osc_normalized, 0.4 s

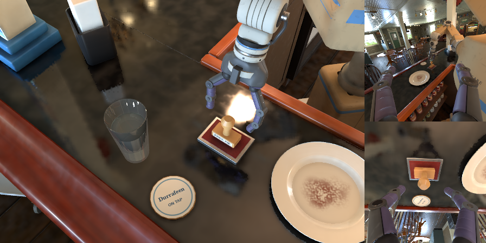R 251 -481 108, 19 -19 -96, 71 71 0, 84, tips 0 -51 146, 0 49 146. L 283 114 387, 2 -100 -7, -99 -1 -11, 126, tips 0 75 146, 0 -74 147. Camera 663 -607 696, -57 3 -82, 12 99 -4

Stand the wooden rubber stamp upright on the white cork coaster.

[-0.007, -0.027, -0.321, 0.000, 0.000, 0.000, -0.21, 0.000, 0.031, 0.000, 0.000, -0.044, 0.000, 0.002, -0.005, 0.000, 0.000, 0.000, 0.000, -1.00, 0.000, 0.000, 0.000, 0.000, 0.000, 0.000]
